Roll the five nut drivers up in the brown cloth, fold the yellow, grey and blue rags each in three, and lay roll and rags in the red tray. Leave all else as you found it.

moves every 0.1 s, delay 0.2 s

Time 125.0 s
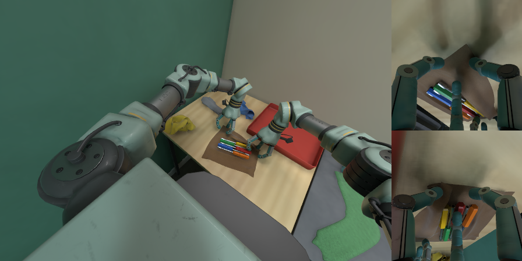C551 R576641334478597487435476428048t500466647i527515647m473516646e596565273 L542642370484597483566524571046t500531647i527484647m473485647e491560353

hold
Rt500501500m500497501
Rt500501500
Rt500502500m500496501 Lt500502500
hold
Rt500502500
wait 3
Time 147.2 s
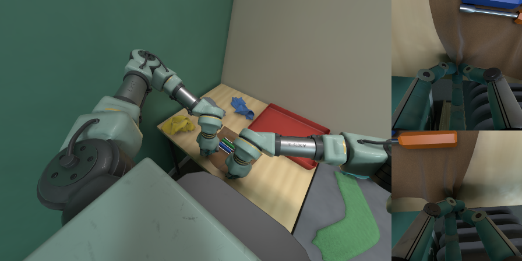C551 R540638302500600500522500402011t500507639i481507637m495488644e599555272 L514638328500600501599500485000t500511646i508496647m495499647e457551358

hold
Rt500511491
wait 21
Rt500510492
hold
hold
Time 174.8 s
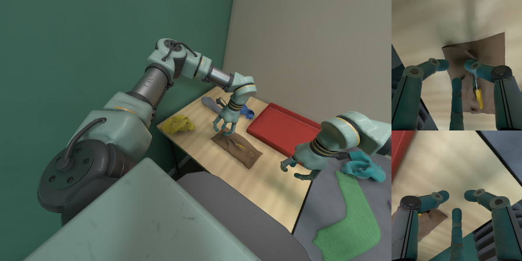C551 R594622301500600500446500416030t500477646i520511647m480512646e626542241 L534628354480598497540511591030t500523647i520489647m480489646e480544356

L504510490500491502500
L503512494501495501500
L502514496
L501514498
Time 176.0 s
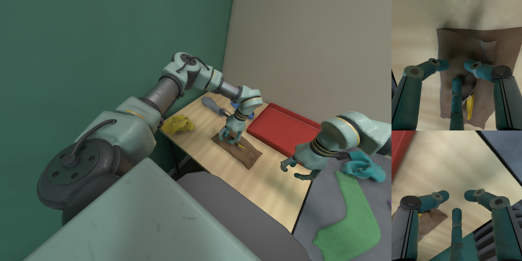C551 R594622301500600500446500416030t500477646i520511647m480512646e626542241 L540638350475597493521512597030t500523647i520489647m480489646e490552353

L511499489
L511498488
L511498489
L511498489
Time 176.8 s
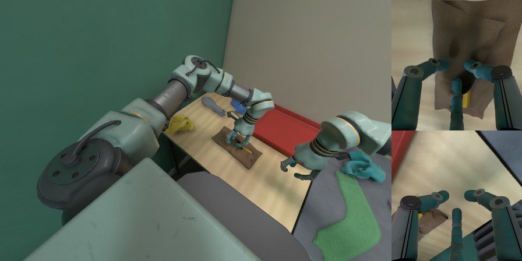C551 R594622301500600500446500416030t500477646i520511647m480512646e626542241 L549638344475597493521512597030t500523647i520489647m480489646e499553350

L505499494
hold
hold
hold
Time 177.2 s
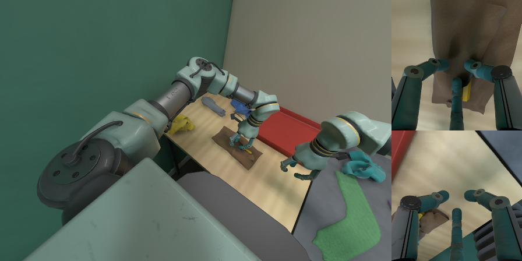C551 R594622301500600500446500416030t500477646i520511647m480512646e625542241 L552638341475597493521512597030t500523647i520489647m480489646e502554349

hold
hold
L499499500
L499499501
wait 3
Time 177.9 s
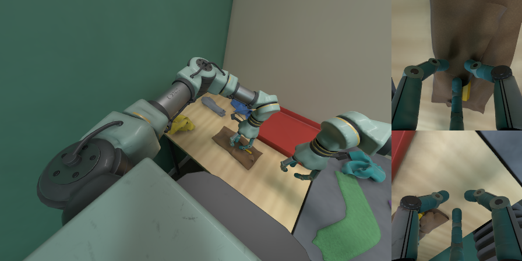C551 R594622301500600500446500416030t500477646i520511647m480512646e626542241 L553638341475597493521512597030t500523647i520489647m480489646e502554349

L501498496
L503497492
L506497489
L508497489
L510498489
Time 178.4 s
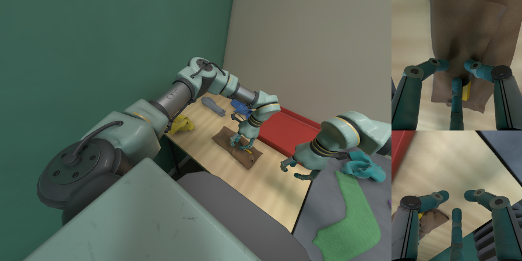C551 R594622301500600500446500416030t500477646i520511647m480512646e626542241 L553638341475597493521512597030t500523647i520489647m480489646e503554348

L512499489
L512499489
L512499489
L512499490
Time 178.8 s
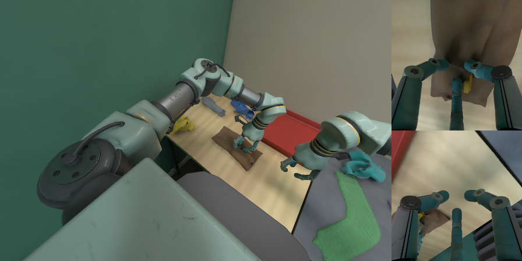C551 R594622301500600500446500416030t500477646i520511647m480512646e626542241 L557638337475597493521512597030t500523647i520489647m480489646e506554347

L512500490
L513500491
L513500491
L513500492
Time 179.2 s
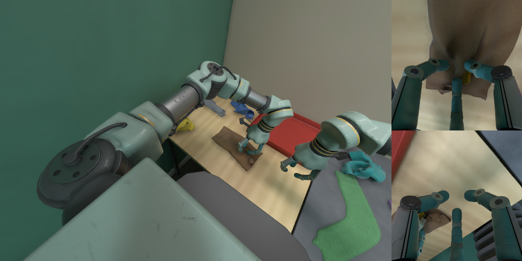C551 R594622301500600500446500416030t500477646i520511647m480512646e625542241 L561638334475597493521512597030t500523647i520489647m480489646e511555344

L513500492
L513499492
L512498492
L511493493
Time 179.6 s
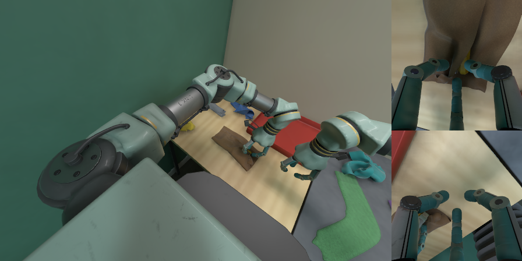C551 R594622301500600500446500416030t500477646i520511647m480512646e625542242 L567639331475597493521512597030t500523647i520489647m480489646e515556340

L509488494
L506481494
L503477495
L502478497
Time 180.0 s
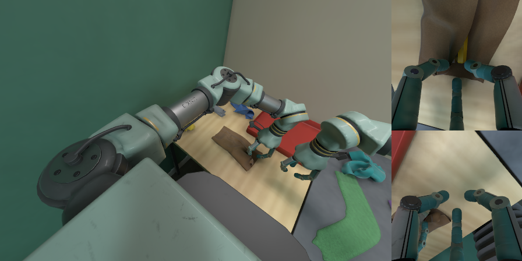C551 R594622301500600500446500416030t500477646i520511647m480512646e625542242 L571637328475597493521512597030t500523647i520489647m480489646e519555337

L500483498
L500490499
L499495499
hold
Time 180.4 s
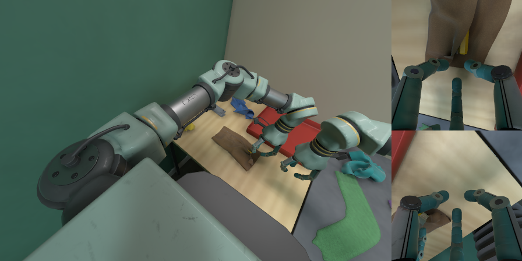C551 R594622301500600500446500416030t500477646i520511647m480512646e625542242 L573630327475597493521512597030t500523647i520489647m480489646e520551337

hold
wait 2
L495497501500502499500t500504500i503498500m497498500
L490496503500504497500t500512500i511494500m489494500
L483494507500508495500t500520500i517490500m483490500
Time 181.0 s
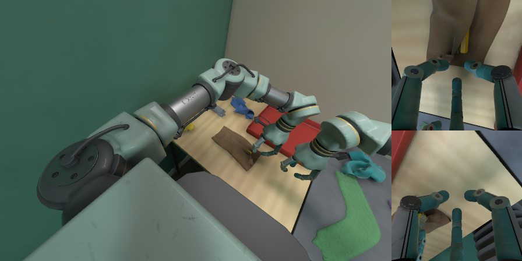C551 R594622301500600500446500416030t500477646i520511647m480512646e625542242 L573629327475597493521512597030t500523647i520489647m480489646e520550337

L477493511501511493500t500525499i522487500m478487500
L472491513501514492500t500527499i524486500m476486500
L469490514501515491500t500527500i525485500m475485500
L468489515500516490500t500519500i520488500m480488500
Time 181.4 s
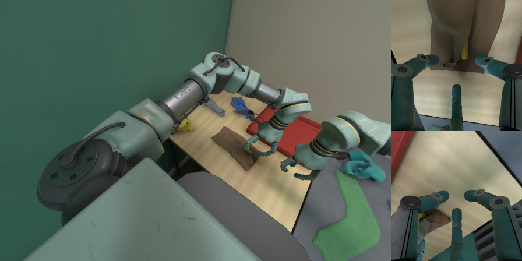C551 R594622301500600500446500416030t500477646i520511647m480512646e625542242 L567627330481598496532510594074t500546647i538478647m461478647e513548342

L468489515500516490500t500513500
L470491514500515491500
L473492512501513493500
L479493509501510494500
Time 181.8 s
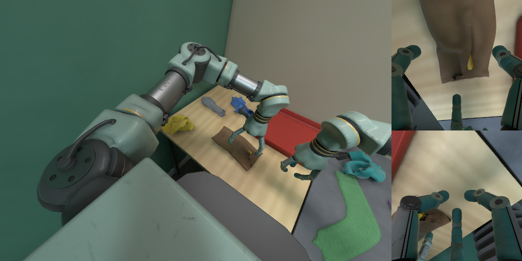C551 R594622301500600500446500416030t500477646i520511647m480512646e626542241 L556624336492600500551504586125t500570647i561465647m439465647e497544351

L485495506500507496500
L492497503500504498500
hold
hold
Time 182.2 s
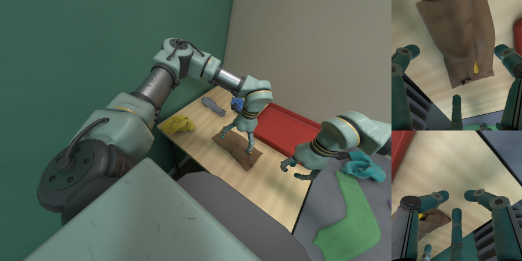C551 R595622301500600500446500416030t500477646i520511647m480512646e626542241 L550622339500600501561500580128t500572647i562464647m438464647e485542355

hold
L499499497500503501500
L497500496500507501500
L496502494499512502500
L495503493499516502500
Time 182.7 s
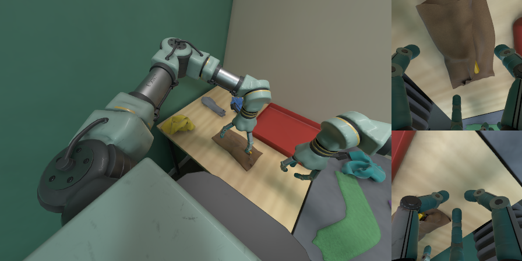C551 R594622301500600500446500416030t500477646i520511647m480512646e626542241 L549622339500600501562500578128t500572647i562464647m438464647e484542355

L494504492499519503500
L494504491499520503500
L494504491499520504500
L494504491499520503500
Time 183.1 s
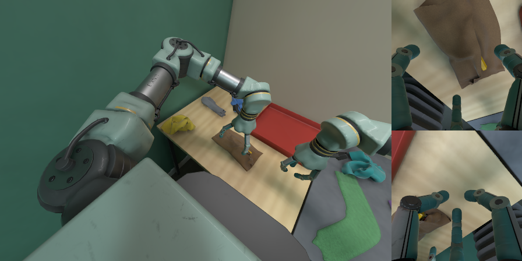C551 R594622301500600500446500416030t500477646i520511647m480512646e626542241 L548624337497600500575502566128t500572647i562464647m438464647e485542355

L493503491499520503500
L493504491499520503500
L493504491499520504500
L494504491499521504500
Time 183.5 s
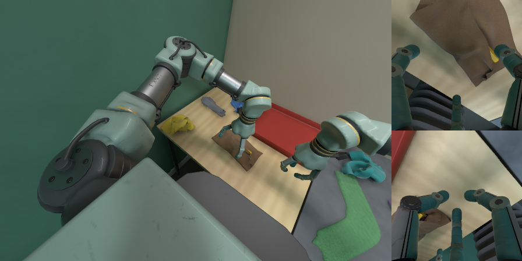C551 R594622301500600500446500416030t500477646i520511647m480512646e626542241 L546625334493600500589506545128t500572647i562464647m438464647e487541354

L494504490499521503500
L494504490499520503500
L493504491499520503500
L493504491499520503500
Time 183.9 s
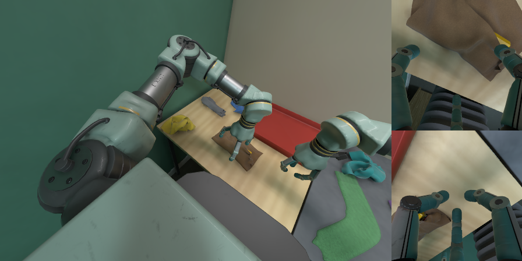C551 R595622301500600500446500416030t500477646i520511647m480512646e626542241 L544627331488599501597511520128t500572647i562464647m438464647e490541353

L493504491499520503500
L494504491499519503500
L495506493499516503500
L496508494499512502500
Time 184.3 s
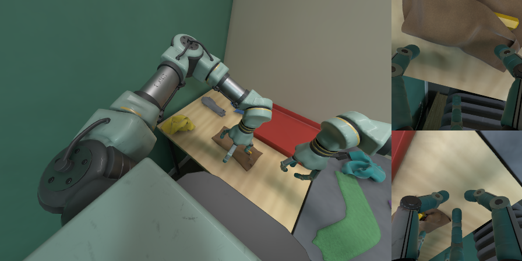C551 R594622301500600500446500416030t500477646i520511647m480512646e626542242 L541629328485599503599515495128t500572647i562464647m438464647e492540352

L497512496500507501500
L498513498
L500512500
L502509503500500500500
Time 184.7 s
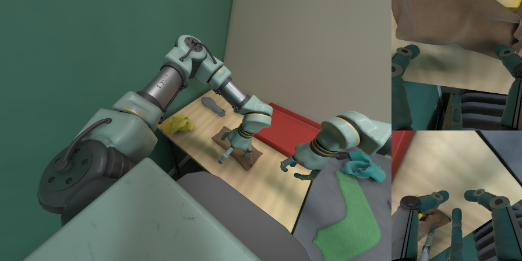C551 R594622301500600500446500416030t500477646i520511647m480512646e626542242 L540632326483598505596517479128t500572647i562464647m438464647e494541352

L505505505
L507502506
L508499507
L508499507
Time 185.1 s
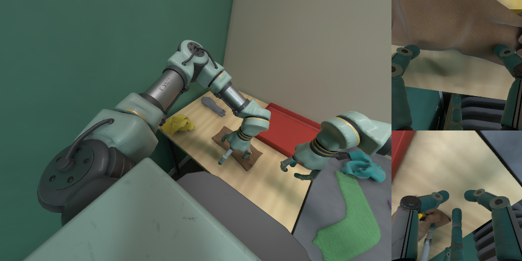C551 R594622301500600500446500416030t500477646i520511647m480512646e626542242 L541636327483598505596518478128t500572647i562464647m438464647e495544351

L508498508
L508499508
L508498508
L507498507
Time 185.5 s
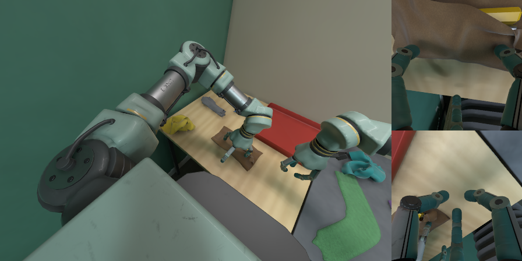C551 R594622301500600500446500416030t500477646i520511647m480512646e626542242 L544637330483598505596518478128t500572647i562464647m438464647e497544351

L506493506
L504487506
L504483506500500498500
L504483508499500497500
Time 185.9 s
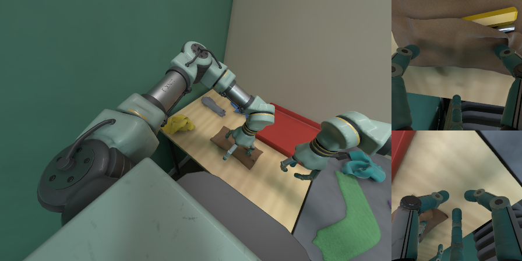C551 R594622301500600500446500416030t500477646i520511647m480512646e626542242 L547636333483598505596518478128t500572647i562464647m438464647e498544350

L507488513498500492500
L510493517497500489500
L509497517497500488500
L507498513498500490500
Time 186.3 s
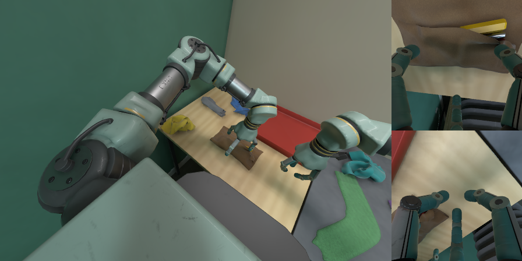C551 R594622301500600500446500416030t500477646i520511647m480512646e626542242 L549631336487599504597514478128t500572647i562464647m438464647e495541351

L504498508
hold
hold
hold
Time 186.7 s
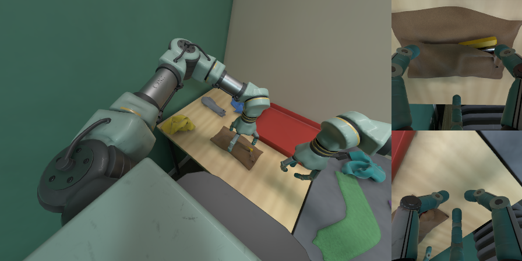C551 R594622301500600500446500416030t500477646i520511647m480512646e626542241 L552630341499600501597501478128t500572647i562464647m438464647e489543353

hold
L500503499500498500500t500504500i504498500m496498500
L500507500500495500500
L501512501500493500500
